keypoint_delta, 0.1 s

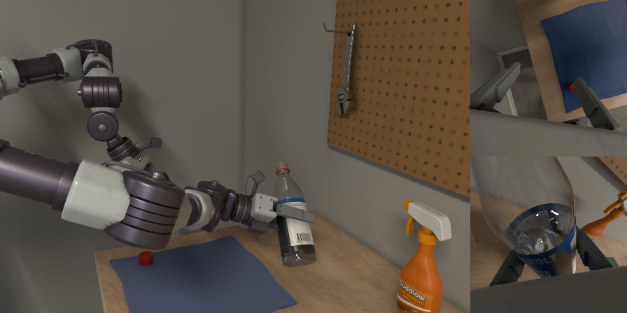R 158 403 839, 94 31 14, 32 -65 -69, 71. L -195 385 937, 50 86 7, -7 13 -99, 103. Camera 517, 0 28 96, 100 0 0

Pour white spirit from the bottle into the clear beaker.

R509493479499487514498514504 L500500500
